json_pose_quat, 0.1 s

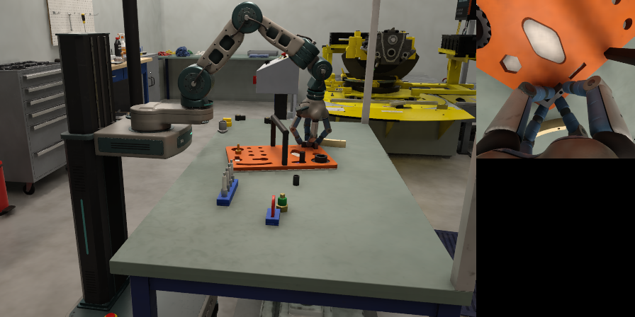R 606 106 40, -9 13 -99, -25 96 15, 5, tips 0 -15 156, 30 0 156, 0 10 157, -33 0 156. Base. Camera 614 -1396 436, -16 94 -30, 98 17 0
{"arm": {"position": [0.606, 0.106, 0.040], "rotation": [0.037, 0.129, -0.989, -0.069], "gripper": 0.005, "thumb": [0.000, -0.015, 0.156], "index": [0.030, 0.000, 0.156], "middle": [0.000, 0.010, 0.157], "ring": [-0.033, 0.000, 0.156]}, "base": [0.000, 0.000, 0.000]}

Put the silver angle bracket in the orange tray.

{"arm": {"gripper": 0.000, "thumb": [0.000, -0.014, 0.156], "index": [0.029, 0.000, 0.156], "middle": [0.000, 0.011, 0.157], "ring": [-0.034, 0.000, 0.156]}}
